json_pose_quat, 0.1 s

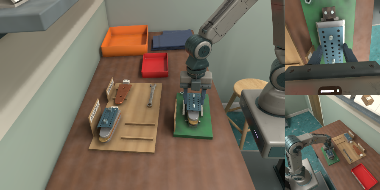R 422 93 69, 1 0 -100, -100 9 -1, 52. Base. Camera 525 823 617, 11 -81 -58, -99 -8 -7
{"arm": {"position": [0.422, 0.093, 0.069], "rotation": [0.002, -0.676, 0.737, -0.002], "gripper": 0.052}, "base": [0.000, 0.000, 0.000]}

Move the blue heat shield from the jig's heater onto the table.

{"arm": {"position": [0.422, 0.093, 0.087], "gripper": 0.047}}
